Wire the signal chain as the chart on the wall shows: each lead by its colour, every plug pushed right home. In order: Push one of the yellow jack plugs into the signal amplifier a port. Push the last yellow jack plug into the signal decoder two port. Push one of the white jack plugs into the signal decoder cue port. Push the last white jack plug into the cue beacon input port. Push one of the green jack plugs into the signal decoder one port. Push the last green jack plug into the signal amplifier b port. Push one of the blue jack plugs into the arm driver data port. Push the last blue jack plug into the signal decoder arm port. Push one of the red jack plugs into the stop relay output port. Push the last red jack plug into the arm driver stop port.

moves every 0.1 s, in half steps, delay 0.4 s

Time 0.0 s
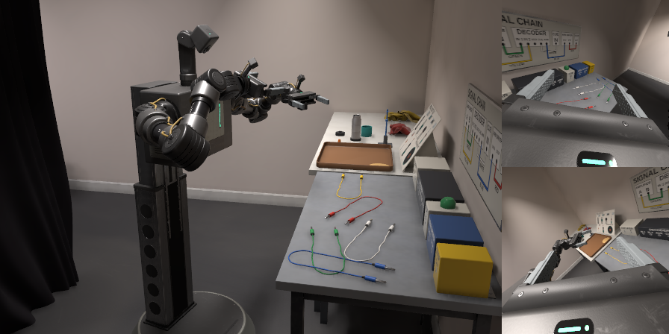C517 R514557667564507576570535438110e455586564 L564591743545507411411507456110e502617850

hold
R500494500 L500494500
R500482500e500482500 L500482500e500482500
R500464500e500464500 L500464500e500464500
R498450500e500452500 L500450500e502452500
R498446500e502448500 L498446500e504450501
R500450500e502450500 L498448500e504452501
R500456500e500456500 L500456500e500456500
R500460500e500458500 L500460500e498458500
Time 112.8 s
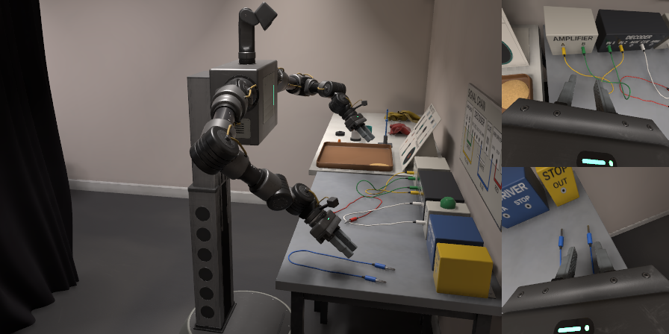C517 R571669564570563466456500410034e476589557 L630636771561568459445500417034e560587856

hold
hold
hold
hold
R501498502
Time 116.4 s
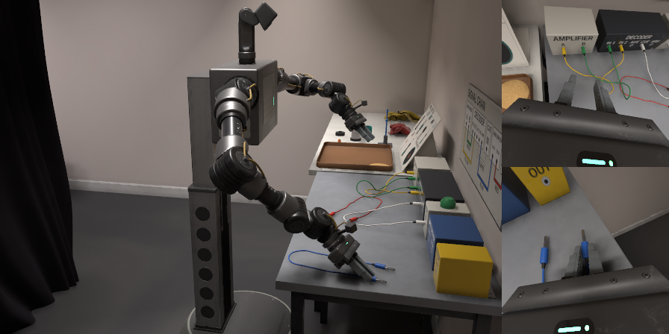C517 R583683558569563463453500412012e486601560 L630636772561568459445500417034e560588856

R554444583500488500500
R560460592500488500500
R562470595500488500500
R561488597500488500500
R561502597502486500500
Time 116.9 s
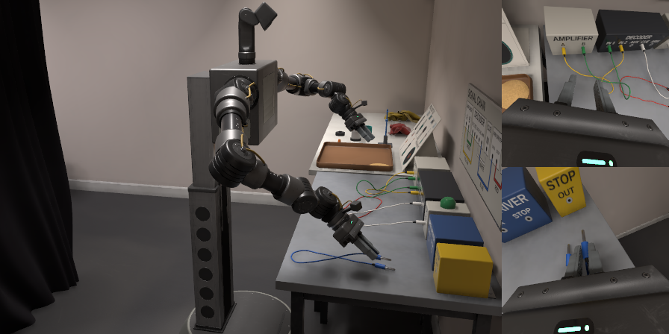C517 R590666568570563467457500410012e489597559 L630636772561568459445500417034e560588856

R562518595502486500500e574544536
R561532589500488500500e572544542
R565540571500488500500
R567544549500490500500
R557536522500492500500
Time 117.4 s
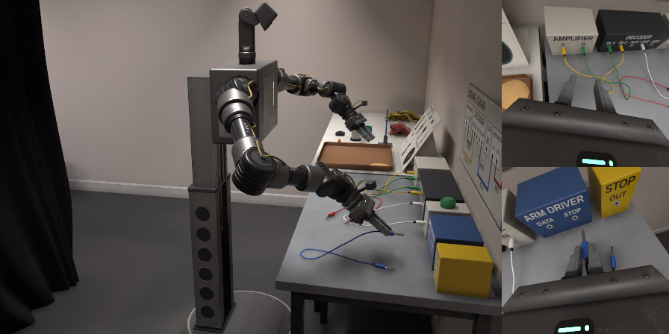C517 R605662593574563475467500405012e506607565 L630636772561568459445500417034e560588856

R540528505
R523516497
R509506496500498498500
R502500499
R500500498500500500500
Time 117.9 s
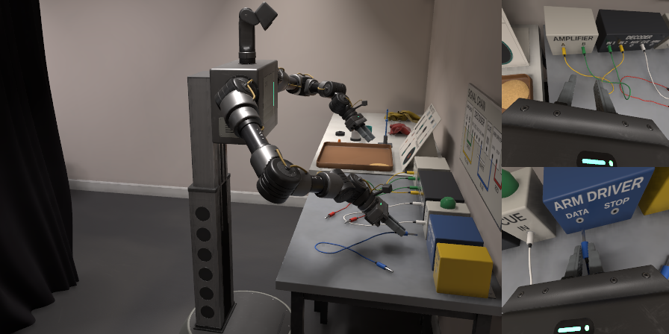C517 R621672606575563481476500403012e519615574 L630636772561568459445500417034e560587856

hold
R500500500
hold
R506500499
R519500496
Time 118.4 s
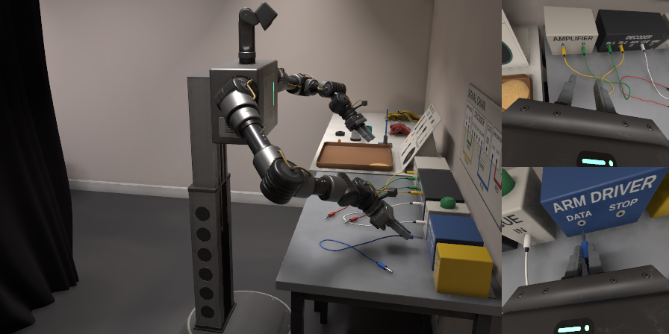C517 R623673605576563482476500403012e520615575 L630636771561568459445500417034e560587856

R530500493
R533500491
R531498491
R526498494
R524498493
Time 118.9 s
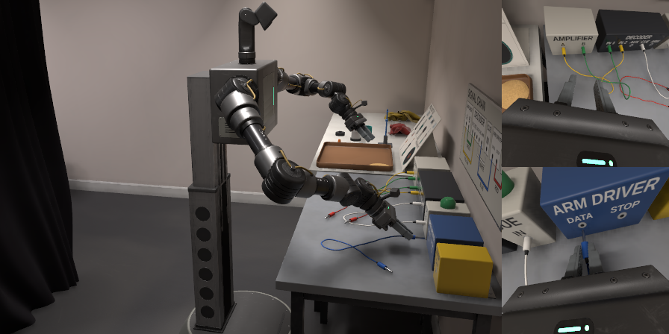C517 R627674605576563482476500403012e522615576 L630636772561568459445500417034e560587856

R529500492
R529500492
R533498491
R529498492
R519498496 L504502501
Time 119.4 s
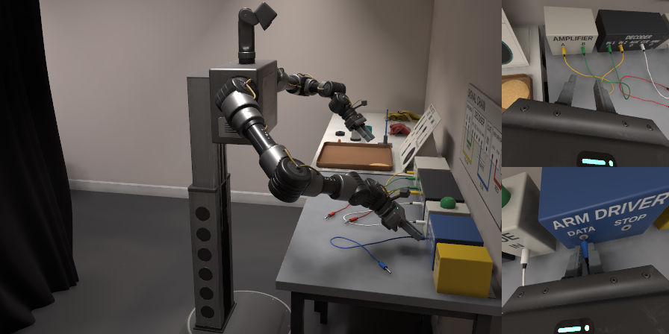C517 R632674603575564482476500403012e526615578 L629636772561568459445500417034e560587856

hold
hold
hold
R504498499 L504502499
R496498501
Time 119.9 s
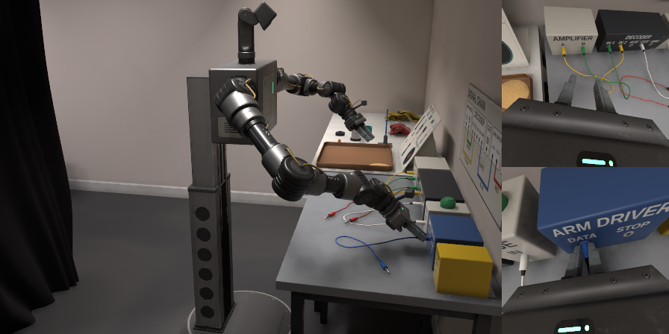C517 R635674602575564482476500403012e528615580 L629636772561568459445500417034e560587857

R493498503
L498500500
hold
hold
hold
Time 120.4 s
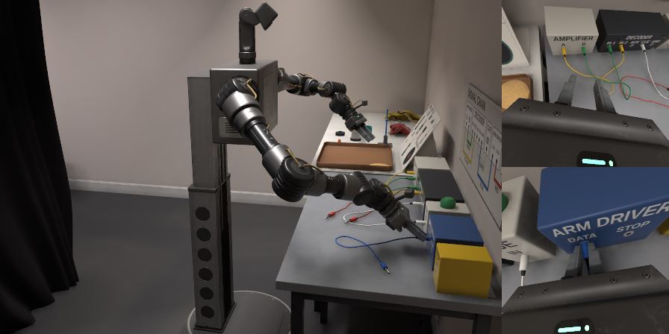C517 R635674602575563482476500403012e528615579 L630637772561568459445500417034e560587857

R495498503500500500522
hold
hold
hold
hold
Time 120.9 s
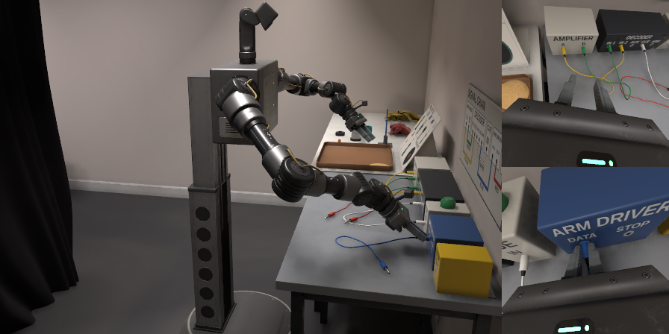C517 R635674602575563481476500403012e528615579 L630637771561568459445500417034e560587857

hold
hold
hold
R483476504
R466452506500498500500
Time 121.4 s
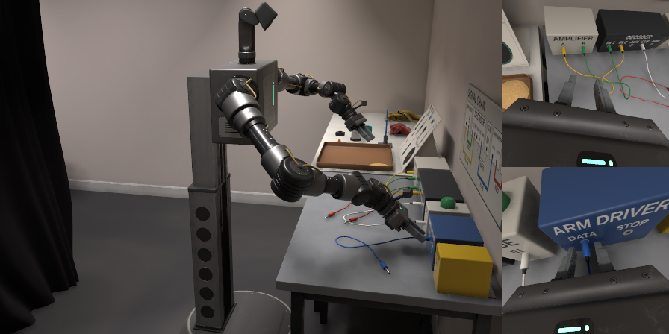C517 R634673603575563481476500403034e527615579 L630636772561568459445500417034e560587856

R447430506500494500500
R433418505500490502500
R422414498500486502500
R417416495501480504500
R410422489501476504500
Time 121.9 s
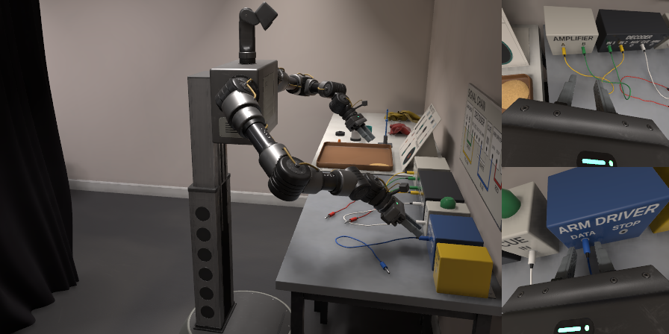C517 R628665604576563483478500403034e523612574 L630637772561568459445499417034e560587856

R406428488501474506500
R400440489501474506500
R402448489501474506500
R420462491501478506500
R444474493501484504500
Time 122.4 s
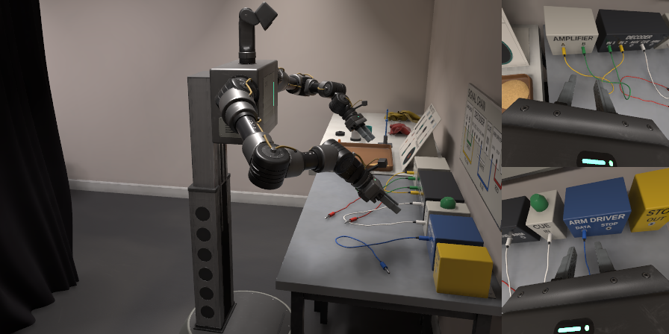C517 R607645602576565495494500400034e506596561 L630636772561568459445499417034e560587856

R470488497500490502500
R488496499
R498498500500498500500
hold
hold
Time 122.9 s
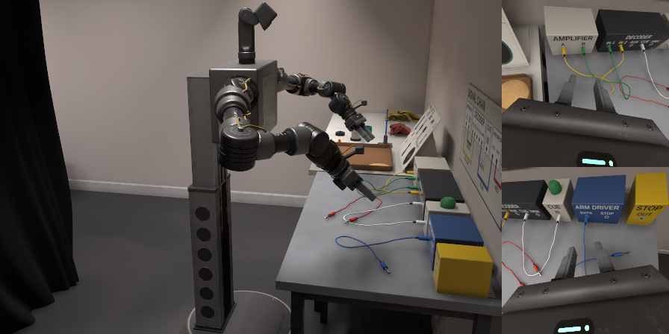C517 R589636600573568507510500401034e489583555 L630636772561568459445500417034e560587857

hold
B500500498
B500500490
B500500478
R497500497 L501498496 B500500466
B500500455
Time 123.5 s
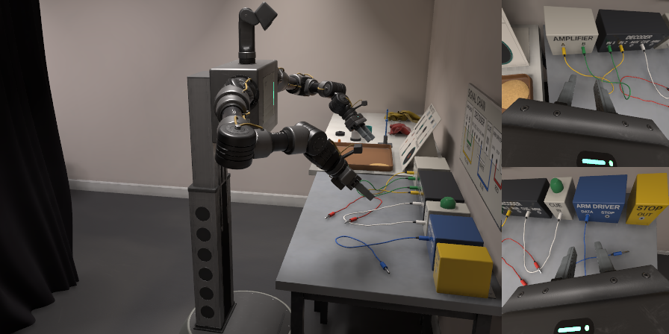C517 R588636600573568508511499401034e488583555 L630636771561568459444500417034e560587856

B500500446
L499500498 B500500438
R498500500 B500500432
B500500427
B500500423
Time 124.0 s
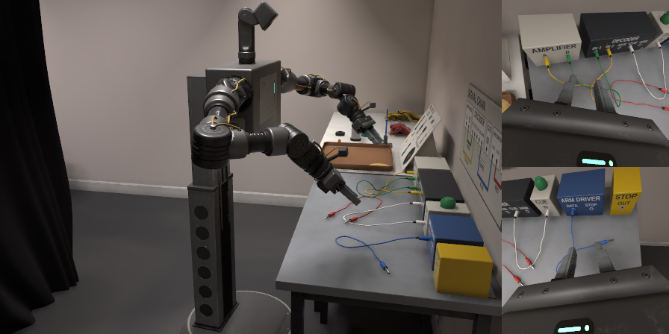C517 R571636586573568498497499400034e466583556 L636636750555568451434500425034e579588844

B500500423
R498500500 B500500423
L500500500 B500500426
B500500428
B500500435
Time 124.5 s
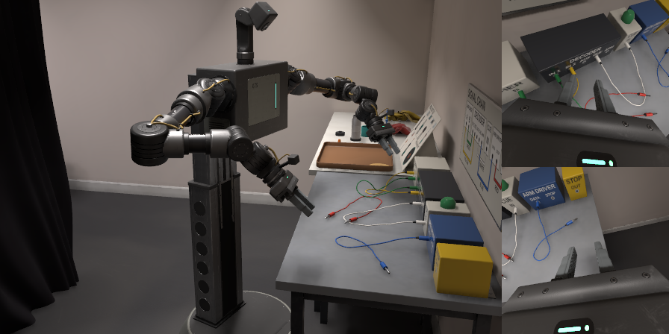C517 R532636567570568478470500405034e422583567 L640636706539568438416500446034e610588813

B500500441
R502500500 B500500451
L501500502 B500500460
B500500471
B500500482
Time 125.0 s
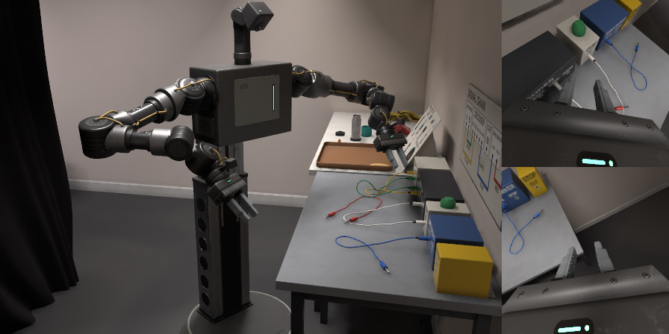C517 R492636559562568460447500415034e385583588 L632636666522568430405500470034e631588776

R502500500 L501500502
R504500501 L501500504
hold
hold
hold
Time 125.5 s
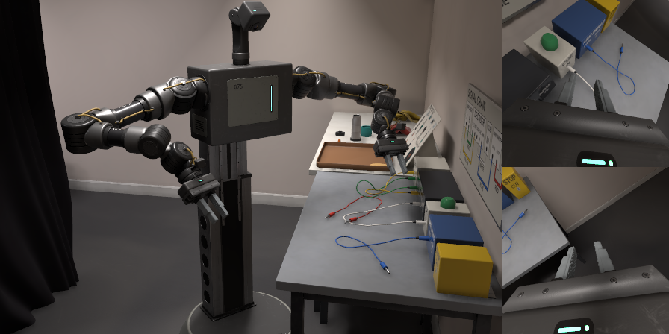C517 R477636559558568455439500421034e374583598 L626636652515568428402500479034e636588762

L497502495
L486510474
L472522446498502500500
L461532423496504499500
L455538411496504499500
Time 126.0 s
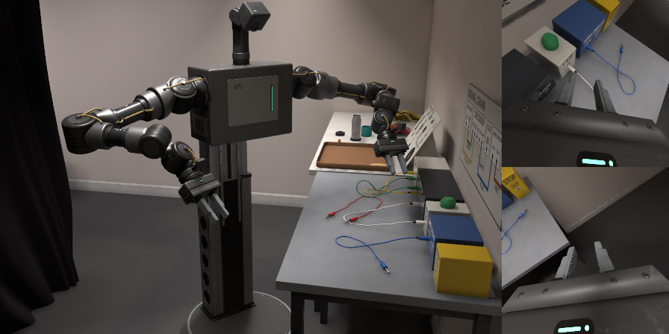C517 R477636559558568455439500421034e374583597 L626636653515568428402500479034e636588762

L450538406496504499500
L448538406
L448538407496504499500
L450538408496504499500
L452540408496504499500
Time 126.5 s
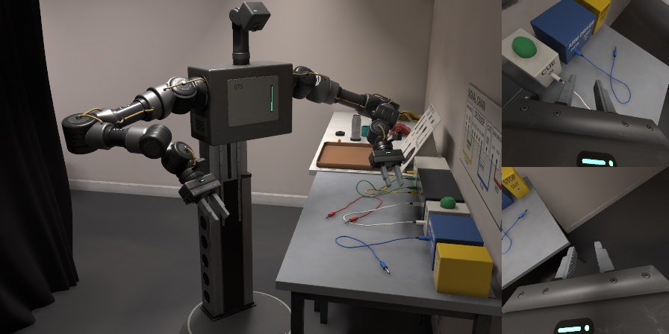C517 R477636559558568455439499421034e374583597 L617644634513566426402499482034e634603743

L450538406496502499500
L452540408496502499500
L453544411496504499500
L460552417496504499500
L470556427496504499500
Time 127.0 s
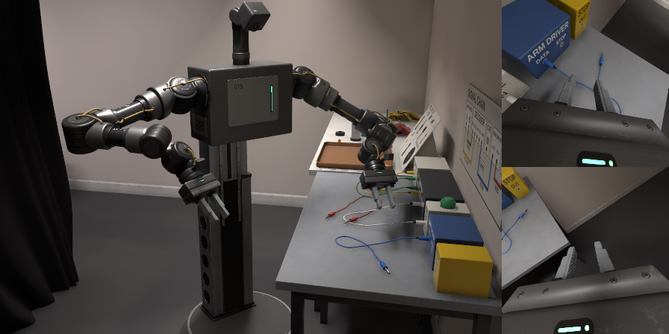C517 R477636559558568455439499421034e374583597 L604654610511564424401499485034e625618721

L483552449
L494540472
L501526488
L503512497
hold
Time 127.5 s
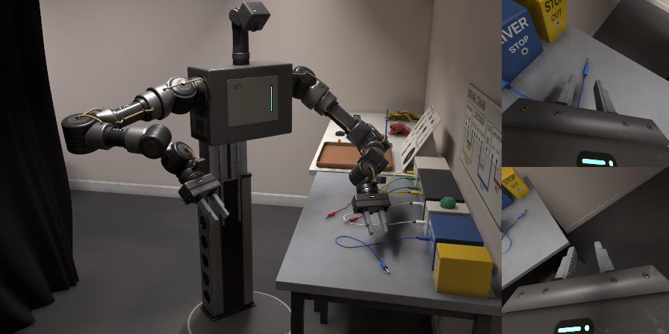C517 R477636559558568455439500421034e374583597 L595667590509562422401500489034e614627705

hold
hold
L503516480
L503532460500502500500
L504544448
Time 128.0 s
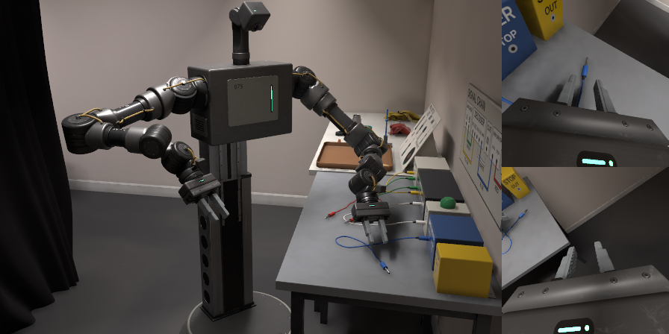C517 R477636559558568455439500421034e374583597 L595671589509562422401500488034e613628704

L504546448
L503542460
L502532474
L503520488
L501508494
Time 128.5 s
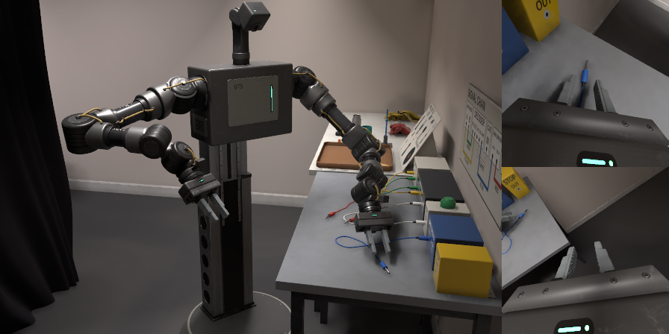C517 R477636559558568455439500421034e374583597 L596679579508562422401500489034e607629696

L500504498
hold
hold
L500504500500500500466
R500500500 L499504498
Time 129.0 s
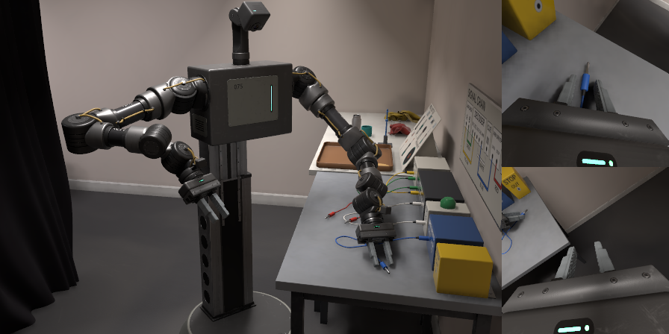C517 R477636559558568455439499421034e374583597 L596683576508562422401500489034e604629692

L500504500
hold
hold
hold
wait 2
L500478502
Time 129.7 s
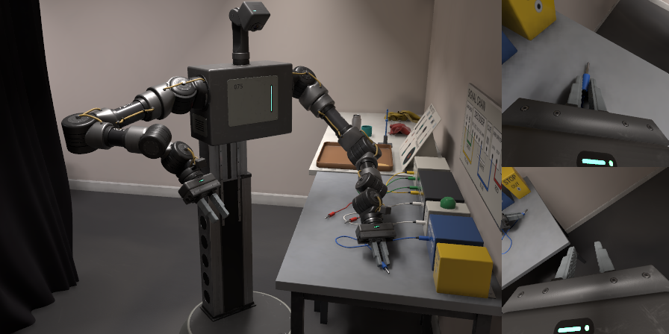C517 R477636559558568455439500421034e374583597 L596683576509562422401500489012e604629692

L503450507500498500500
L512428526500490500500
L521428552500482500500
L531438577500472500500
L537450593500466500500
L541460602500462500500
L541464604500462500500
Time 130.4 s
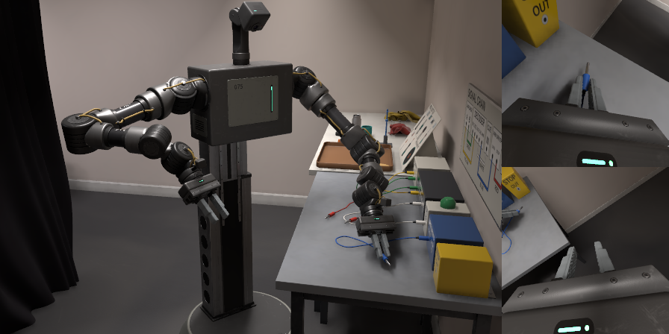C517 R477636559558568455439500421034e374583597 L597673579512562422401500485012e610627697

L542470607500462500500
R500500500 L542476609500460500500
L544484611500460500500
L543490613500460500500
L543500613502460499500
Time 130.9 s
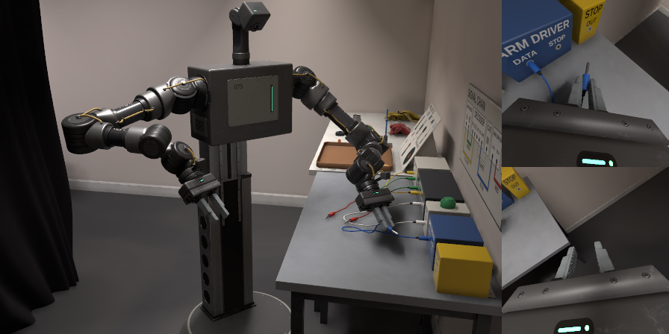C517 R477636559558568455439500421034e374583597 L607661603534562429410500456012e617628716

L541508613502458499500
L541520613500458500500
L540530610500460500500
L540536610502462500500
L541538606502462500500
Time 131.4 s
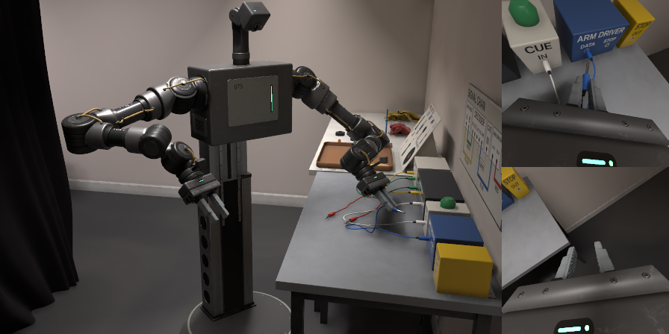C517 R477636559558568455439500421034e374583597 L617659632556562445430500429012e623623732

L549542588500460500500
L556544560500464500500
L552540531502470500500
L541528510502480500500
L523516499500488500500
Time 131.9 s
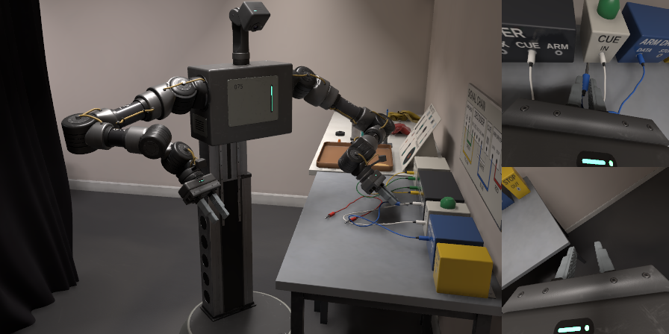C517 R477636559558568455439500421034e374583597 L628666659571562466458500409012e629615742

L511506498
hold
hold
L500500500
hold
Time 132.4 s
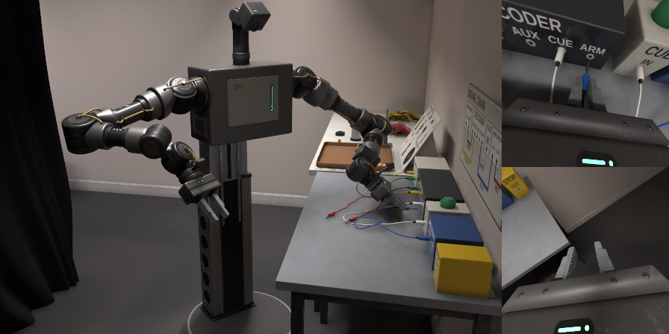C517 R477636559558568455439500421034e374583597 L638674664576562481476500403012e626619743

hold
L516500494
L529500488
L536500488
L533500491
L532498493
L530498493
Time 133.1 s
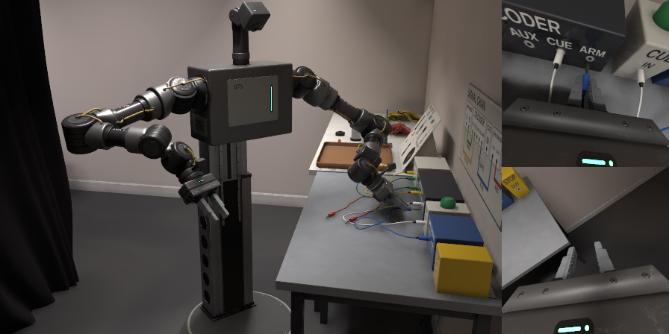C517 R477636559558568455439500421034e374583597 L641674663576562482476500403012e626619743

L532498493
L537498492
L532498493
hold
hold
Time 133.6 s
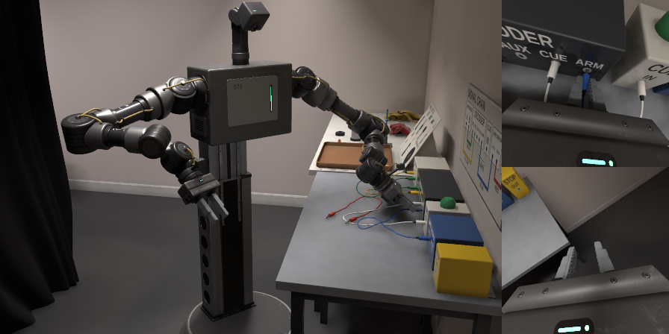C517 R477636559558568455439500421034e374583597 L647674661575563481476500403012e625621744

L506498499
L498498501
L496498501
hold
L496498501
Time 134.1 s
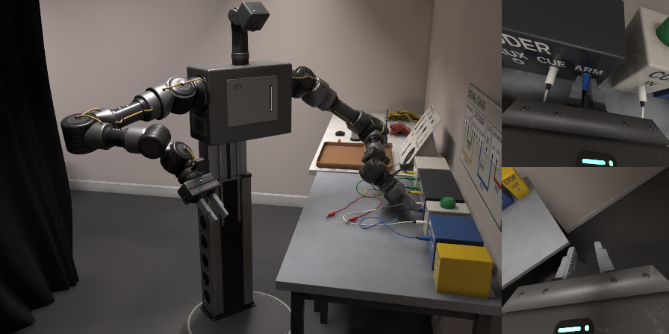C517 R477636559558568455439500421034e374583597 L649674661575563481476500403012e625621744

hold
hold
L496498501500500500522
hold
hold
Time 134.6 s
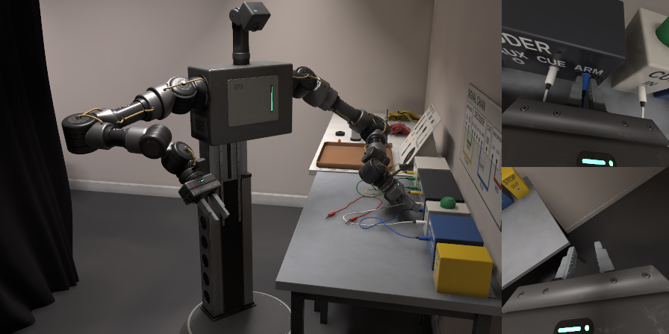C517 R478636559558568455439500421034e374583597 L649674661576562481476500403012e626620744

hold
hold
hold
hold
hold
hold
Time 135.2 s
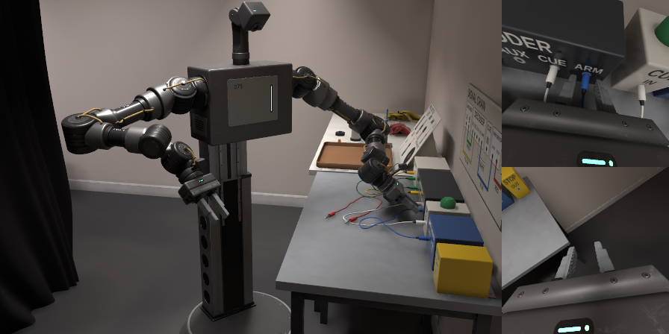C517 R477636559558568455439500421034e374583597 L648673661576562481476500403034e626620744

hold
hold
hold
L498500500
hold
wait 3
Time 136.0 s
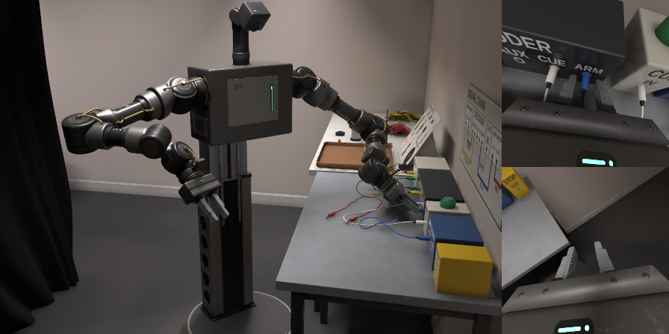C517 R477636559558568455439500421034e374583597 L648674661576562481476500403034e626620744

hold
Le508490492
hold
L501500502
Le508492485
Le507492479
Le506494473
Le504494464
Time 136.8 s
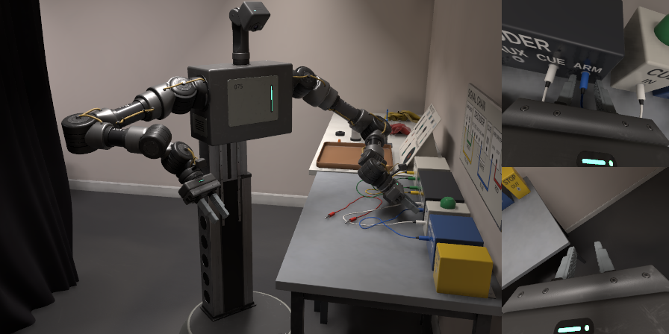C517 R477636559558568455439500421034e374583597 L648674661576562481476500403034e626619743

Le504496456
Le502500447
Le501502436
L499498504e503496435
L490478508500502498500
L473458508500504498500
L460444511500512498500
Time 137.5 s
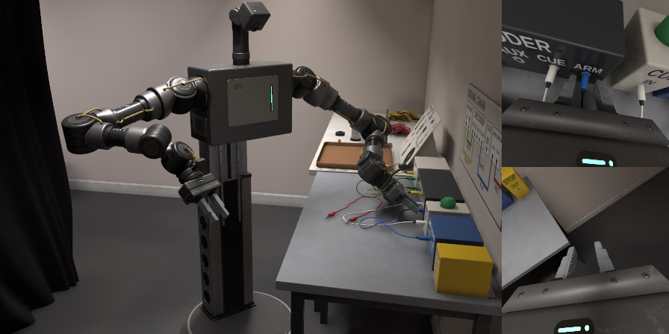C517 R477636559558568455439499421034e374583597 L647674660576562481476500403034e626619739

L450446513500524500500
L452464511502534500500
L461484507502538500500
L468496505501542502500
L469498503500542502500e495506583
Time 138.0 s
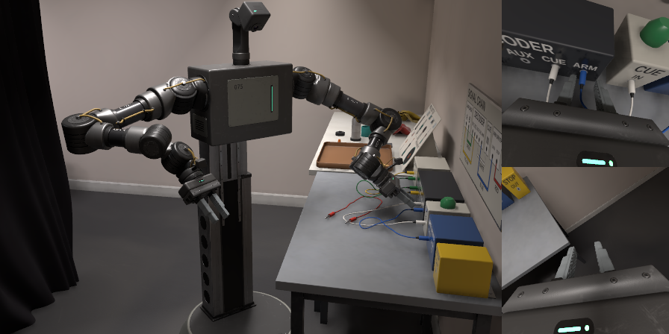C517 R477636559558568455439500421034e374583597 L641665662575562476470500405034e635601730

L470498503500542502500e494500595
L470498503500542500500e498480580
L468498505501542502500e500472562
L466498504501542502500e501468549
L466500504500542502500e500466545
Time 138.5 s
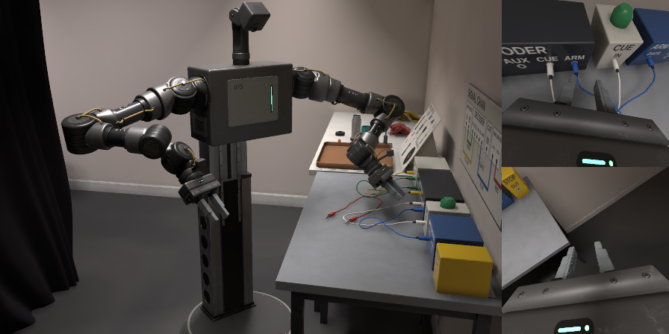C517 R477636559558568455439500421034e374583597 L632662663562562453440500420034e637597746

L468500507500542502500
L468498507500542502500
L467500509502542500500
L465500508502542500500
L463498510502542500500
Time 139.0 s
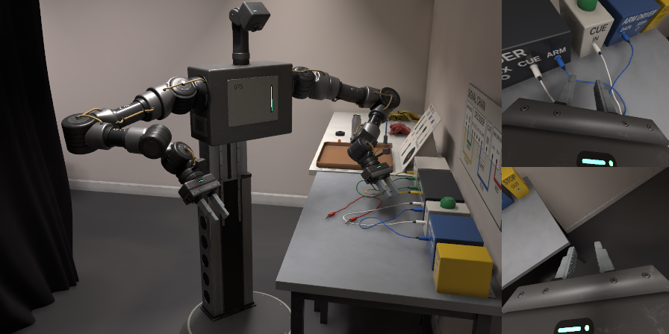C517 R477636559558568455439500421034e374583597 L625661663542563434415500447034e636589758

L462500514501542502500
L459500517501542502500
L454500520502540500500
L451500523502540500500
L444500528502542500500
